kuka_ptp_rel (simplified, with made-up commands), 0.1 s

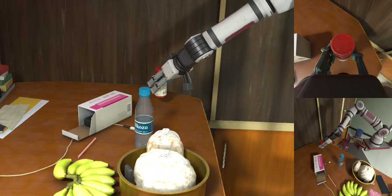R joints -55 -63 -127 99 -126 38 97, 291 -714 80, -5 -71 -70, -100 7 0, 41. Torso joints 353. Camera 1300 305 632, -63 -67 -39, -74 68 2

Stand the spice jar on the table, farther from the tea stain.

PTP_REL {A1 -0.79, A2 -1.72, A3 -0.47, A4 -5.02, A5 3.39, A6 -2.49, A7 -5.70}
GRIP(33.6)
